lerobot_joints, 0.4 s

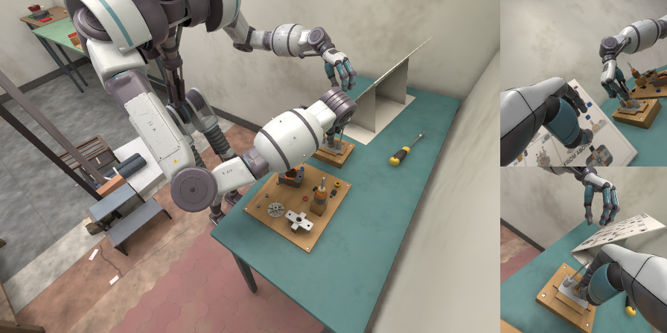R joints 69 17 -65 98 70 -71 -28, 573 183 886, -1 0 -100, -9 100 0, 0, tips 21 46 153, 26 62 154, 8 54 89. L joints -15 40 29 126 95 -37 -48, 499 394 958, 53 -31 -79, -67 41 -61, 40, tips 21 -28 153, 30 -89 155, 6 -89 154. Torso joints 507. Base. Camera 802 -479 1524, -48 45 -76, 78 62 -12
{"right_j1.pos": 69.1, "right_j2.pos": 17.2, "right_j3.pos": -65.4, "right_j4.pos": 98.0, "right_j5.pos": 70.0, "right_j6.pos": -70.6, "right_j7.pos": -28.0, "right_grip.pos": 0, "right_thumb_x.pos": 20.8, "right_thumb_y.pos": 45.8, "right_thumb_z.pos": 153.5, "right_index_x.pos": 26.4, "right_index_y.pos": 62.4, "right_index_z.pos": 154.5, "right_middle_x.pos": 8.4, "right_middle_y.pos": 54.1, "right_middle_z.pos": 88.7, "left_j1.pos": -14.8, "left_j2.pos": 39.9, "left_j3.pos": 29.3, "left_j4.pos": 125.6, "left_j5.pos": 95.2, "left_j6.pos": -37.3, "left_j7.pos": -48.2, "left_grip.pos": 34, "left_thumb_x.pos": 21.5, "left_thumb_y.pos": -27.8, "left_thumb_z.pos": 153.2, "left_index_x.pos": 29.6, "left_index_y.pos": -88.5, "left_index_z.pos": 154.7, "left_middle_x.pos": 6.0, "left_middle_y.pos": -88.8, "left_middle_z.pos": 154.3, "t1.pos": 507.3, "forward.pos": 0.0, "left.pos": 0.0, "turn_left.pos": 0.0}

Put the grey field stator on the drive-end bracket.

{"right_j1.pos": 73.5, "right_j2.pos": 17.0, "right_j3.pos": -63.4, "right_j4.pos": 101.1, "right_j5.pos": 72.8, "right_j6.pos": -74.7, "right_j7.pos": -23.9, "right_grip.pos": 0, "right_thumb_x.pos": 20.8, "right_thumb_y.pos": 49.1, "right_thumb_z.pos": 152.6, "right_index_x.pos": 26.1, "right_index_y.pos": 64.9, "right_index_z.pos": 155.0, "right_middle_x.pos": 8.4, "right_middle_y.pos": 54.2, "right_middle_z.pos": 89.0, "left_j1.pos": -14.7, "left_j2.pos": 39.9, "left_j3.pos": 29.4, "left_j4.pos": 125.6, "left_j5.pos": 95.2, "left_j6.pos": -37.3, "left_j7.pos": -48.1, "left_grip.pos": 34, "left_thumb_x.pos": 21.6, "left_thumb_y.pos": -27.4, "left_thumb_z.pos": 153.3, "left_index_x.pos": 29.6, "left_index_y.pos": -88.4, "left_index_z.pos": 154.3, "left_middle_x.pos": 5.5, "left_middle_y.pos": -88.7, "left_middle_z.pos": 154.4, "t1.pos": 506.7, "forward.pos": 0.0, "left.pos": 0.0, "turn_left.pos": 0.0}
